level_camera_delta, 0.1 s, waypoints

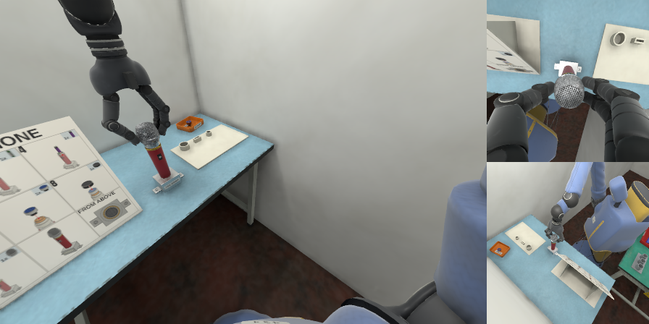R -268 226 393, 0 100 1, 58 -1 81, 45, tips 0 -34 176, 15 33 178, -15 35 178. Base. Camera 1195, 0 65 76, 100 0 0

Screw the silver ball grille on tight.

R499500500500575500486t500526491i500480494m500480494 B500500500
